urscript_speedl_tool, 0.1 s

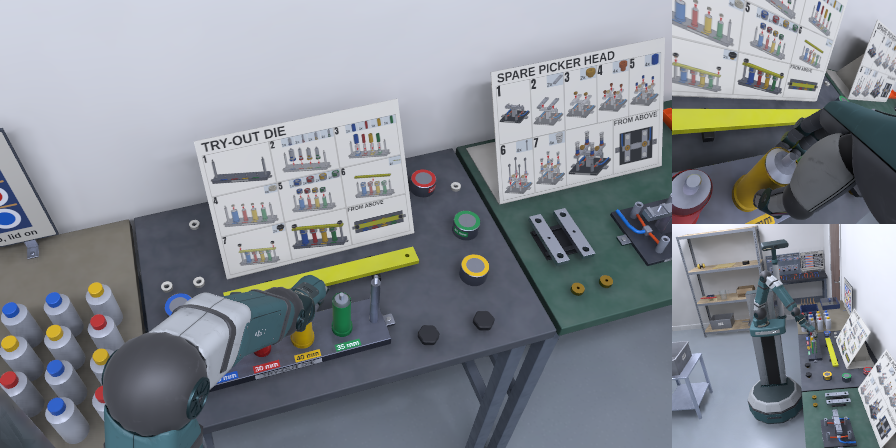R -78 1057 652, -14 99 8, 53 1 85, 43, tips 16 17 124, 21 75 126, 4 75 125. Base. Camera 1166, -1 77 63, 100 1 0

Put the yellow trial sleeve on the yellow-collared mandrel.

speedl(in_tool([0.000, 0.000, 0.000, 0.00, 0.00, 0.00]), a=5)
rq_move(133)
set_thumb([-0.011, 0.012, 0.000])
set_index([0.000, 0.000, 0.000])
set_middle([0.000, 0.000, 0.000])
set_base([0.000, 0.000, 0.00])
